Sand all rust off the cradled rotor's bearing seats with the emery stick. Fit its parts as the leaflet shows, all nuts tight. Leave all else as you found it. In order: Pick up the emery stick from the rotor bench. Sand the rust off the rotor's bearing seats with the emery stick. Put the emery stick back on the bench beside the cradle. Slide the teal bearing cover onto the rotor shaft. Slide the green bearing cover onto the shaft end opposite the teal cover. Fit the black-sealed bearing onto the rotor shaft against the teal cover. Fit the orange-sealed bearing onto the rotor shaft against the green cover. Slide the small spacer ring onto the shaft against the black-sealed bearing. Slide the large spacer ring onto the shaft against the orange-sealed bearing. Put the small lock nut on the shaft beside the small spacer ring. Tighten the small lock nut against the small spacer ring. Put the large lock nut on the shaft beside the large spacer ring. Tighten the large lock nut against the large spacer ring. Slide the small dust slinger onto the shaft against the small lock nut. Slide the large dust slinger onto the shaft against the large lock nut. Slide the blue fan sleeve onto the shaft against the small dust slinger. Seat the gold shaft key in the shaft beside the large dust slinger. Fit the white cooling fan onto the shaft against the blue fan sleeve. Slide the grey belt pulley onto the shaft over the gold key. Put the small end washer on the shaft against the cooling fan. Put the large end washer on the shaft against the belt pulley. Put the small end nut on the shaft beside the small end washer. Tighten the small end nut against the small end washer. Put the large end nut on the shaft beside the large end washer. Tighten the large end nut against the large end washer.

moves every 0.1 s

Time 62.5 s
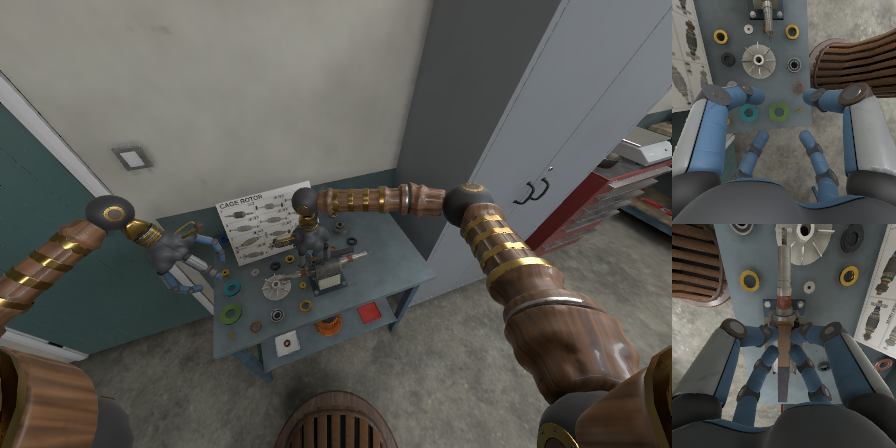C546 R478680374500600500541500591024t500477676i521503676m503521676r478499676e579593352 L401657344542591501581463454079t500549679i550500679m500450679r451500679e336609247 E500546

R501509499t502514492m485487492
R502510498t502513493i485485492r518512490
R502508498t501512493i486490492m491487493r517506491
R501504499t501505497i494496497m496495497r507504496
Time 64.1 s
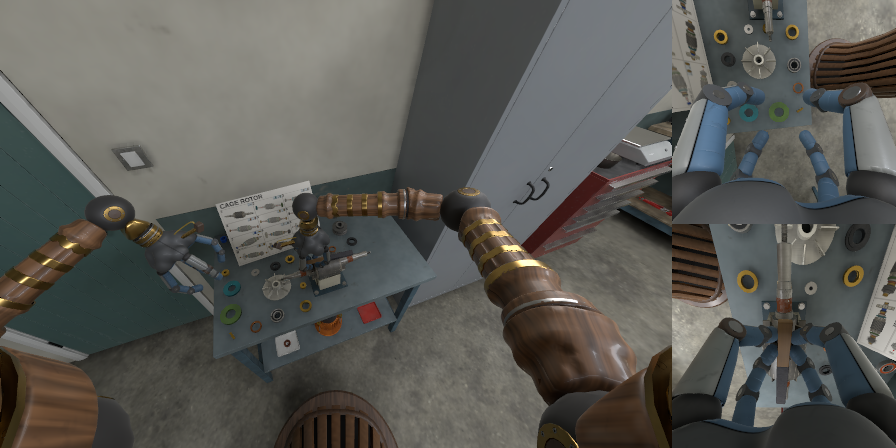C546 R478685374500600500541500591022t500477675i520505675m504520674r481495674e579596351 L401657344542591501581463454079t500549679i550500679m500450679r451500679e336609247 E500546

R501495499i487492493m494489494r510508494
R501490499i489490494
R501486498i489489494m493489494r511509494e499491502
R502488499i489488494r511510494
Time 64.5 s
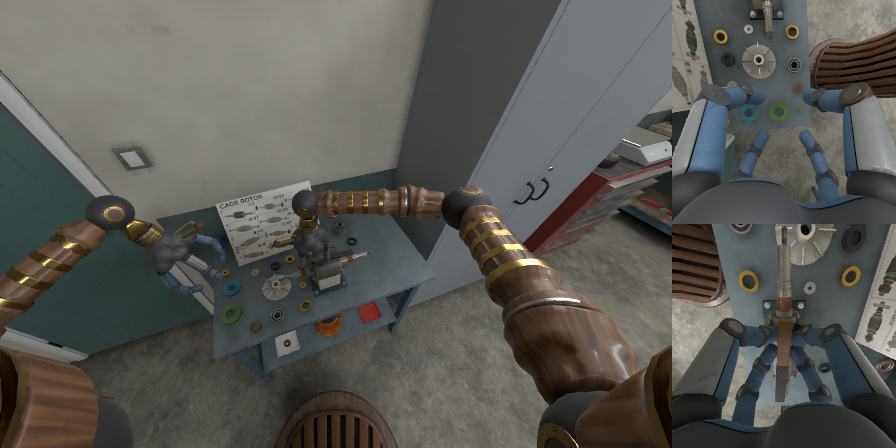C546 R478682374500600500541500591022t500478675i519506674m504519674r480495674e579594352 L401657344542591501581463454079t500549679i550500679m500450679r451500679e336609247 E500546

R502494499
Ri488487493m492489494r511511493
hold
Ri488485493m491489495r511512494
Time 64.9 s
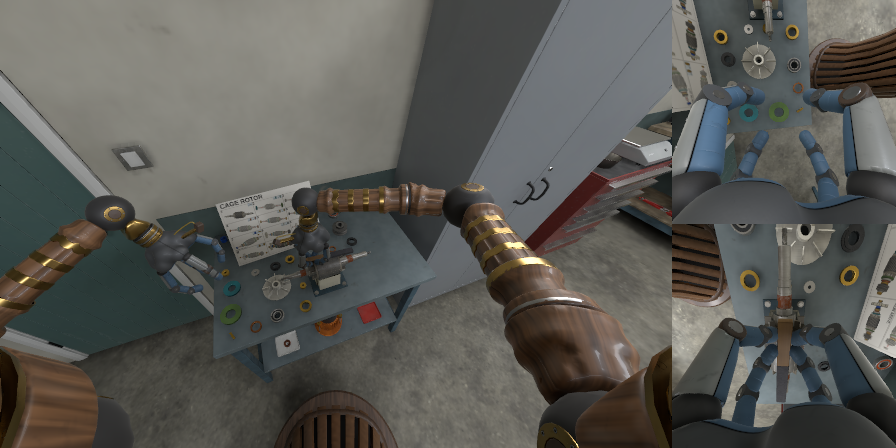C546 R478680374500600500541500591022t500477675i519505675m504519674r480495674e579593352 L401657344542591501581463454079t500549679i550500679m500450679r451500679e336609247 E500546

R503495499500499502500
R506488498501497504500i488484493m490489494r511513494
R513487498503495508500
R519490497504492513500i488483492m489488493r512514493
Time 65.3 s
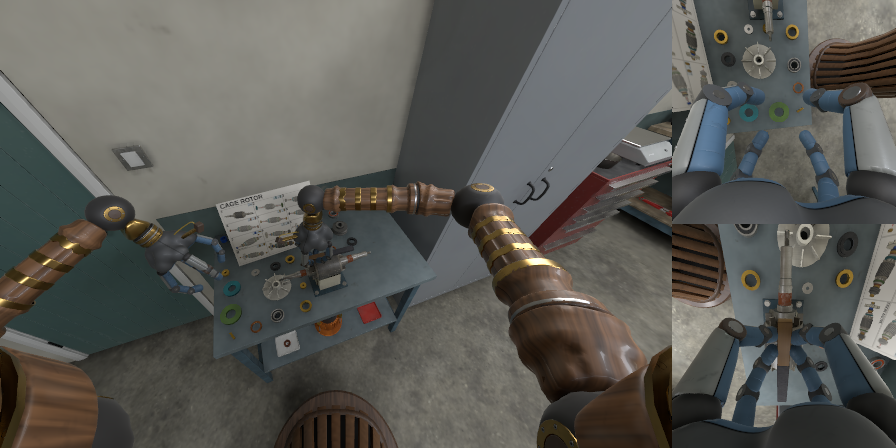C546 R480676374493600502537501593022t500477676i520505675m504519675r480496675e587593350 L401657344542591501581463454079t500549679i550500679m500450679r451500679e336609246 E500546

R522494497504490515500
R523497497504490515500e550514478
R522499497505491515500i487484492m488489493r512515493e549516474
R521499496506491516500e549520469
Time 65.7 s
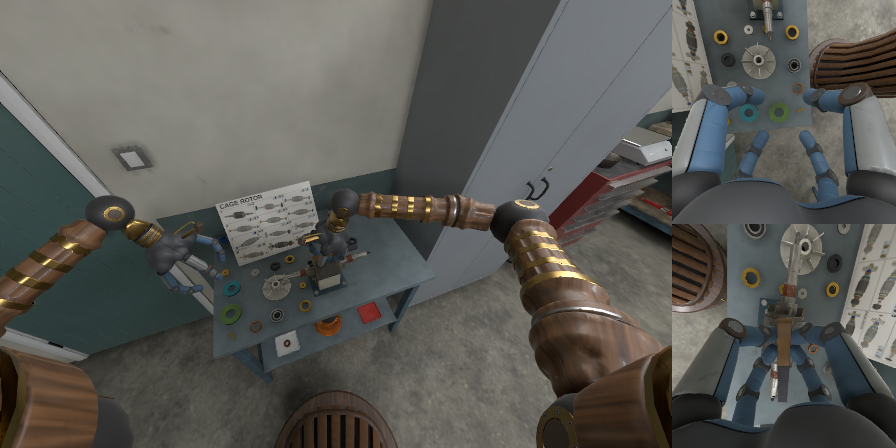C546 R488675373471595506522501597022t500477676i520504675m504519675r480496675e609599341 L400657344542591501581463454079t500549679i550500679m500450679r451500679e336609246 E500546

R520498494506490516500
R520498493505490515500
R519498492505491515500
R519498491505491516500
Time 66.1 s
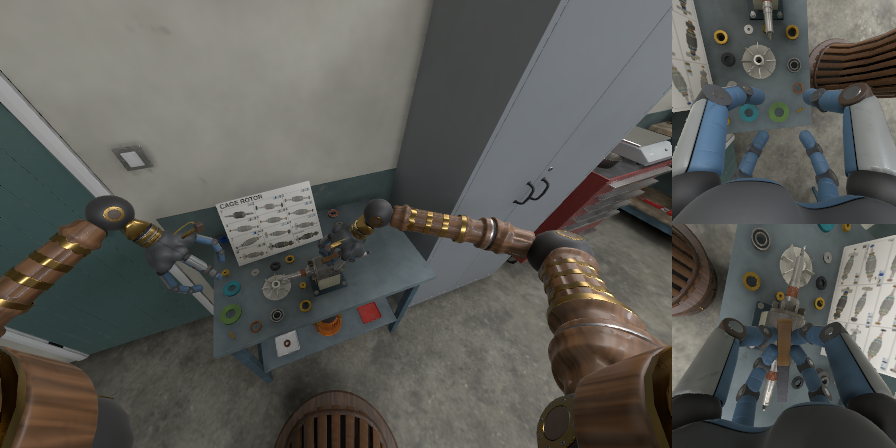C546 R496674371448585508508496600023t500477676i520504675m504520674r480496675e628609325 L400657345542591501581463454079t500549679i550500679m500450679r451500679e336609247 E500546

R518497488505491516500t501509495m487488493r512516492
R518496488505492516500e527523458
R517496486505492516500e523523457
R516496486506492516500e517527456
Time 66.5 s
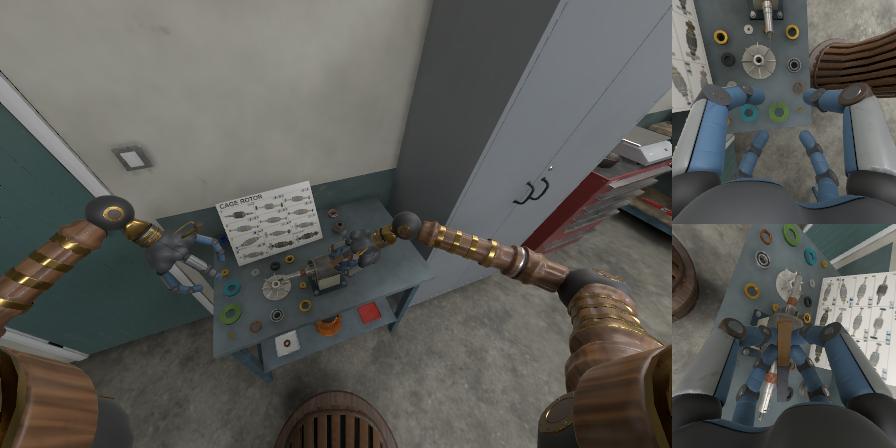C546 R502672366429570506497489599023t500477675i520504675m503520675r480496675e641619306 L400656345542591501581463454079t500549679i550500679m500450679r451500679e335609247 E500546

R516496485506492516500
R516497484506492516500
R516499484506492516500t501509495m486488493
R516501484506492516500
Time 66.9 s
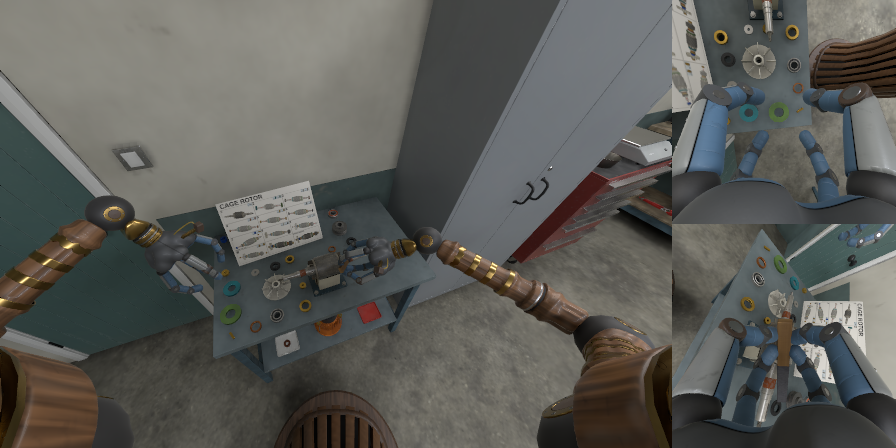C546 R508670360414550502490478597023t500477675i520504675m503520675r480496675e644633286 L400657345542591501581463454079t500549679i550500679m500450679r451500679e335609247 E500546

R515503484506491516500
R515505484507491516500
R515508484507491515500
R515511483508491515500
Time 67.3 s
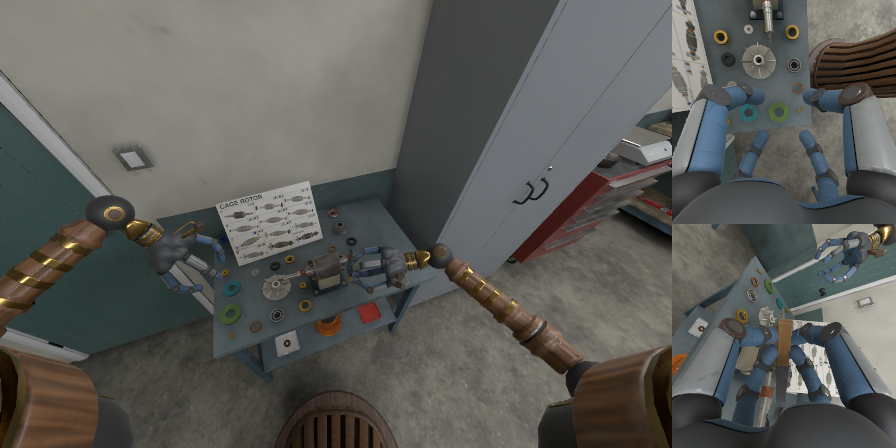C546 R514671353404528495485465593023t500478675i520504675m502520675r480496675e638649268 L400657345542591501581463454079t500549679i550500679m500450679r451500679e335609247 E500546

R515513483508492515500
R515514484508492515500
R512513488506494512500e483516493
R507509493504496508500e489509500
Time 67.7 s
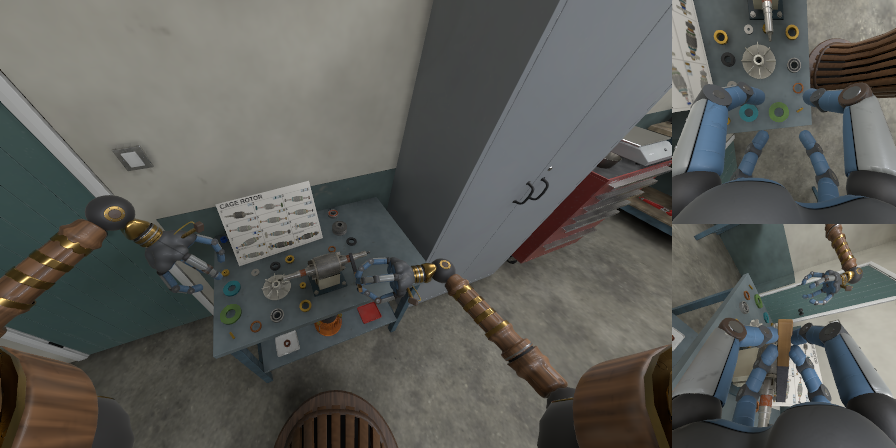C546 R520675348401509489486452587023t500478675i520504675m502520675r480496675e629659259 L400657345542591501581463454079t500549679i550500679m500450679r451500679e335609247 E500546

R504505496502497504500
hold
Rt501509495m486487492
Rt501509495
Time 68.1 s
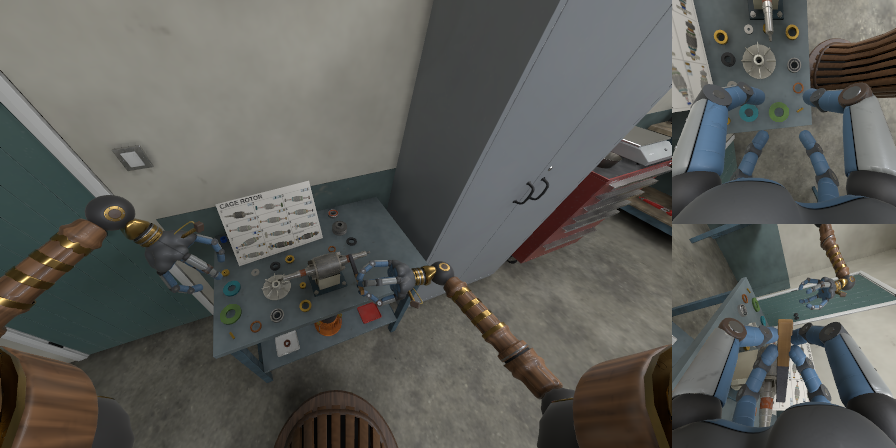C546 R521677346401504486486450585023t500478675i520503675m502520675r480496675e627660259 L400657345542591501581463454079t500549679i550500679m500450679r451500679e335609247 E500546

Rt501509496
hold
hold
R501500499
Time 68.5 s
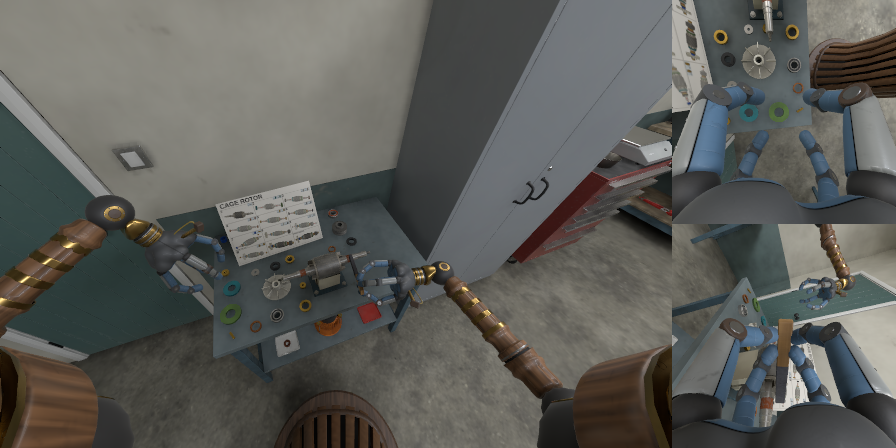C546 R521677346401504486485450585022t500478676i520504675m501520675r479496675e627660260 L400656345542591501581463454079t500549679i550500679m500450679r451500679e335609247 E500546

hold
hold
R499504513
R497509526501500500500
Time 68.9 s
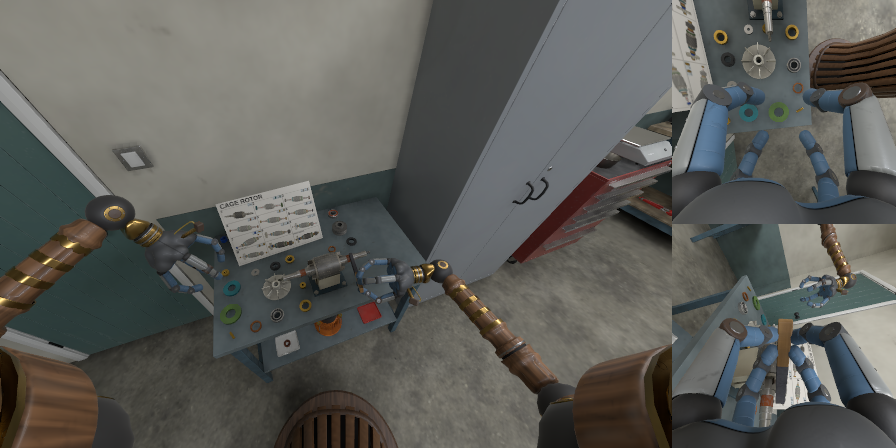C546 R521678351401504486485449585022t500478676i520504675m501520675r479496675e626660262 L400656345542591501581463454079t500549679i550500679m500450679r451500679e335609248 E500546

R497517520
R499522508e491503510
R500518508e493502511
R499512514e493500518
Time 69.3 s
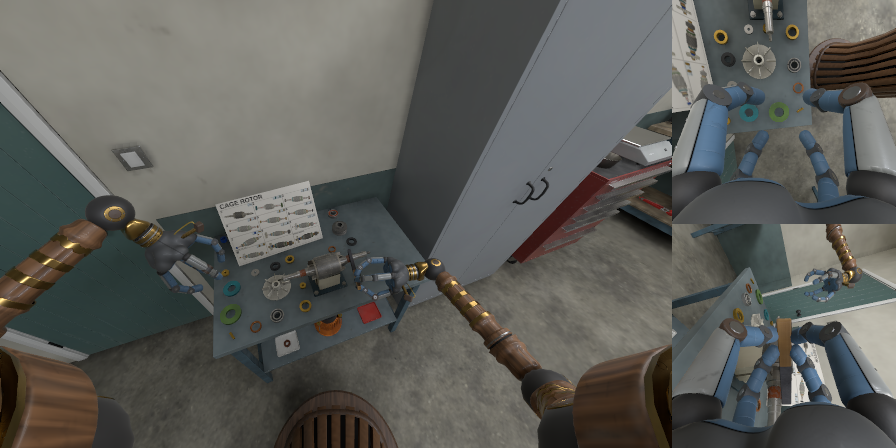C546 R520686357401504485485449584023t500477676i521503675m504520675r480498674e622662269 L400657345542591501581463454079t500549679i550500679m500450679r451500679e335609247 E500546

R497508521t501509495r512514493e492498524
R497506521t501509495e493496524
R500501503t501509495e499499505
R504497483t501509494r511513493e505503482
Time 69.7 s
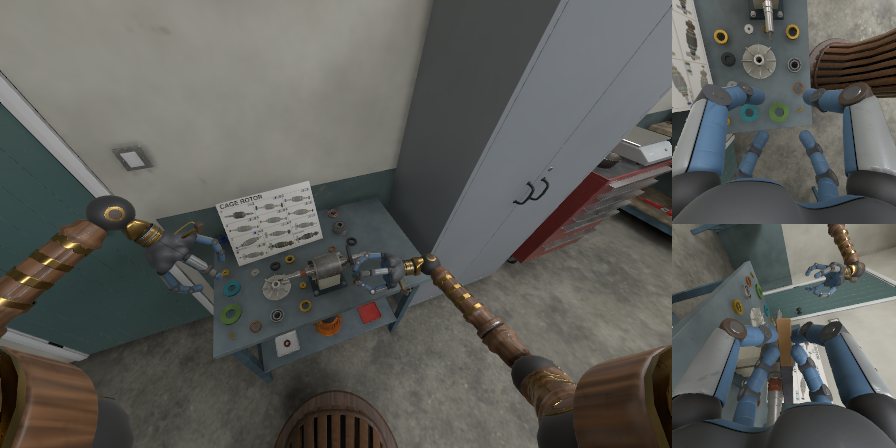C546 R519688362401504485485448584024t500477676i522503675m505521675r481498674e620661275 L400657345542591501581463454079t500549679i550500679m500450679r451500679e336609247 E500546

R506494471t501509494e508504473
R505494473t501509494e507502477
R502499493t502509495e501500498
R498503515t502509495e494498520
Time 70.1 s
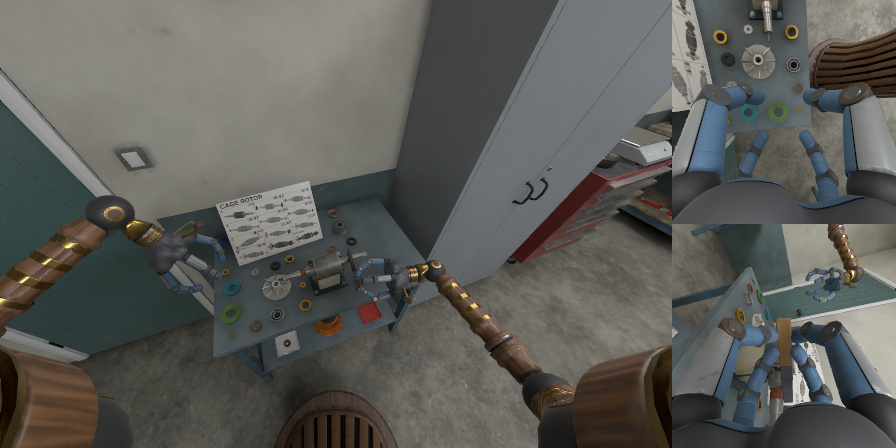C546 R520686356401505486486448584024t500477675i522503675m505521675r481498674e622662268 L400656345542591501581463454079t500549679i550500679m500450679r451500679e335609248 E500546

R496506526t502509495e492496531
R496504525498500500500t502509496r510513494
R499492507492500497500t502509496i485486491
R502480488485501494500t502509495
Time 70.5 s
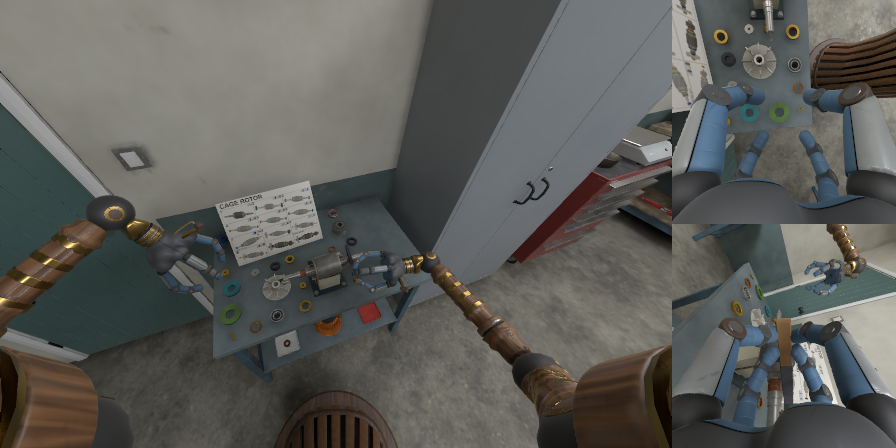C546 R518686362401506485483455588024t500477676i522503675m505521675r480498675e621660276 L400657345542591501581463454079t500549679i550500679m500450679r451500679e336609246 E500546

R503472481482501493500t502509495e526485491
R501470486481500493500t502509495e525481501
R498480507481500493500t502509495e515479522
R494492527481500494500t502509495e503479540
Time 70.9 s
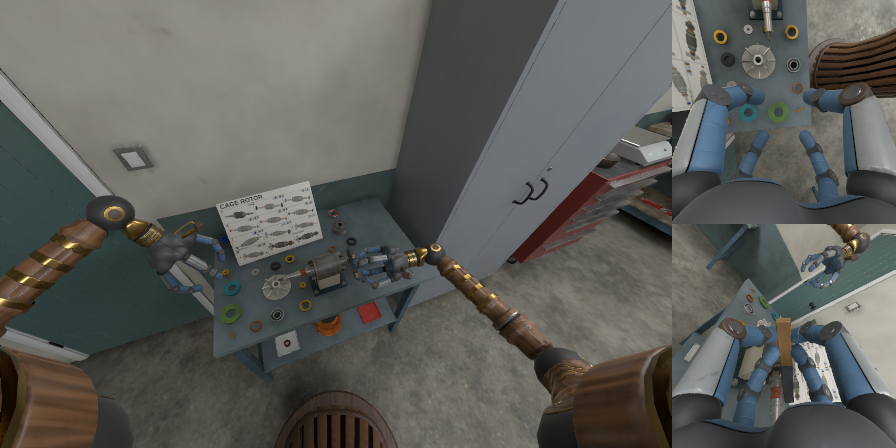C546 R518676361402512483481479596024t500477676i522503675m505521675r481499675e630653279 L400656345542591501581463454079t500549679i550500679m500450679r451500679e335609248 E500546

R492500536480500494500t502509495e495480548
R492501534481500493500t502509495e493480545
R494489518481501493500t502509495r509513494e501479532
R496475502481501493500t502509495e511477519
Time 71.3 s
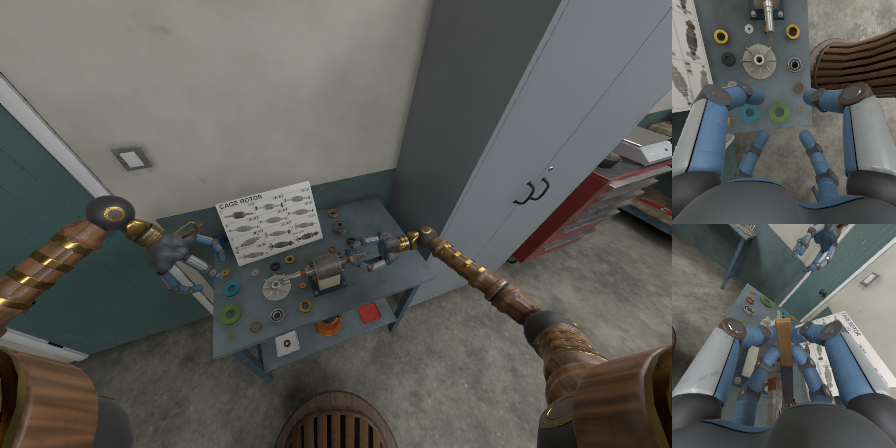C546 R514674372404517478480512597024t500477676i522503675m505521675r480499675e629644295 L400657344542591501581463454079t500549679i550500679m500450679r451500679e336609246 E500546

R496468498481501493500t502509495e513474517
R495469499483501494500t502509495e509474520
R497480501489500496500t502509495
Rt503509495
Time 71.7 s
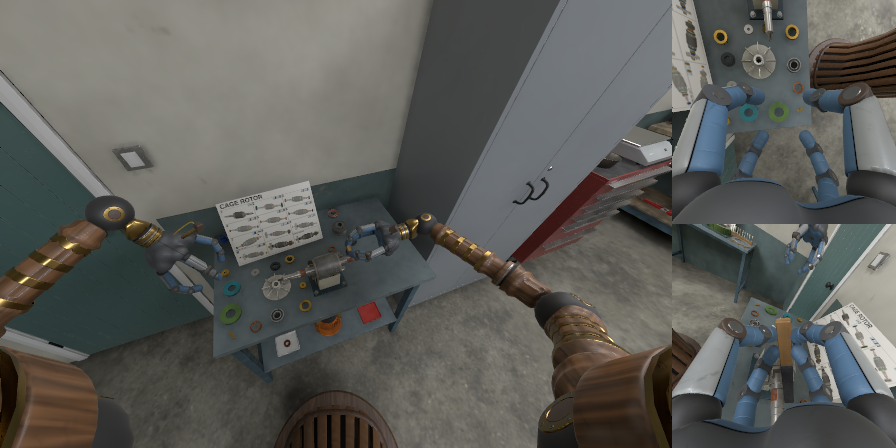C546 R512663374405520475482532593024t500477676i522503675m505521675r480499675e633634303 L400657345542591501581463454079t500549679i550500679m500450679r451500679e335609247 E500546

R501499498t503509495
Rt503509495
R502501499t503509495
R501509504t503509495
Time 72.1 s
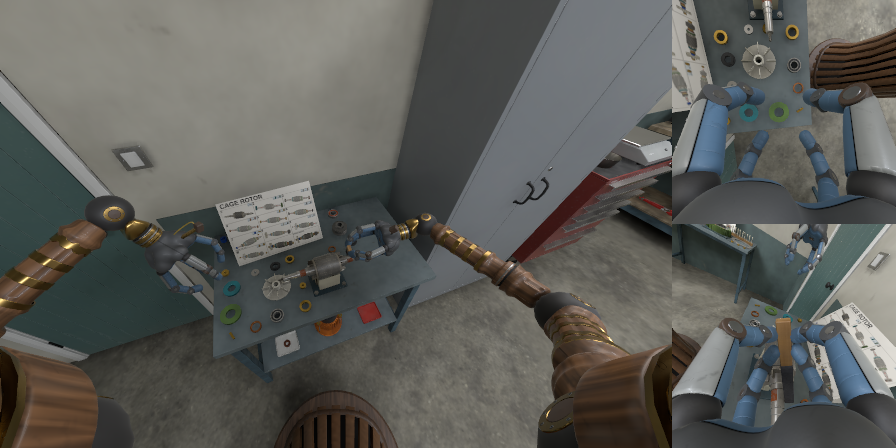C546 R512664373405520475482532593024t500477676i522502675m506521675r481499674e633634303 L400657345542591501581463454079t500549679i550500679m500450679r451500679e335609247 E500546

R501519511498501500500t503509495
R499522520491501497500t503509495i484486490
R496518525484500494500t503509495
R493499520482500493500t503509495r509512495e484479535
